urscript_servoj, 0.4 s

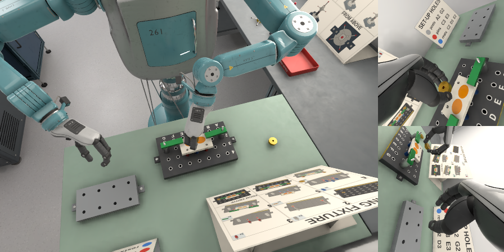R joints 67 81 -72 118 80 -31 -31, 489 -303 163, 42 -6 -91, 46 87 15, 38, tips 15 21 124, 24 73 126, 6 73 125. L joints 81 22 -89 107 43 -69 61, 482 -10 121, 0 0 -100, -87 50 0, 21, tips 15 -27 124, 24 -63 125, 6 -64 125. Torso joints 306. Base. Camera 777 -79 719, -50 9 -86, 26 97 -4
servoj([1.1739, 1.4071, -1.2612, 2.0623, 1.4035, -0.5382, -0.5412]) # right
rq_move(155) # right
set_thumb([0.015, 0.021, 0.124]) # right
set_index([0.024, 0.073, 0.126]) # right
set_middle([0.006, 0.073, 0.125]) # right
servoj([1.4164, 0.3926, -1.5486, 1.8677, 0.7447, -1.2113, 1.0594]) # left
rq_move(198) # left
set_thumb([0.015, -0.027, 0.124]) # left
set_index([0.024, -0.063, 0.125]) # left
set_middle([0.006, -0.064, 0.125]) # left
set_torso([0.306])
set_base([0.000, 0.000, 0.0000])

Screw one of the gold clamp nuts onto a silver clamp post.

servoj([1.1743, 1.4081, -1.2607, 2.0636, 1.4043, -0.5381, -0.5413]) # right
set_index([0.023, 0.073, 0.126]) # right
servoj([1.4216, 0.1125, -1.5541, 1.7311, 0.7103, -1.3139, 1.1629]) # left
rq_move(238) # left
set_thumb([0.016, -0.041, 0.120]) # left
set_index([0.023, -0.057, 0.123]) # left
set_middle([0.006, -0.056, 0.122]) # left
